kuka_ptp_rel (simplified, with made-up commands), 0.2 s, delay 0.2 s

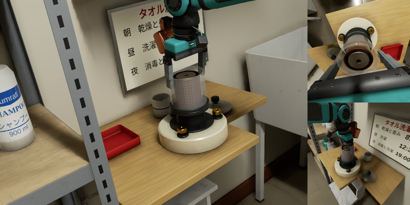R joints -6 1 97 -2 73 11, 704 66 198, 15 -1 -99, 7 100 0, 110. Camera 59 667 518, 74 -54 -40, -64 -75 -16

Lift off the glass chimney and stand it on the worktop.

PTP_REL {A1 0.02, A2 -0.15, A3 0.15, A4 -0.09, A5 -0.36, A6 -0.02}
GRIP(96.0)
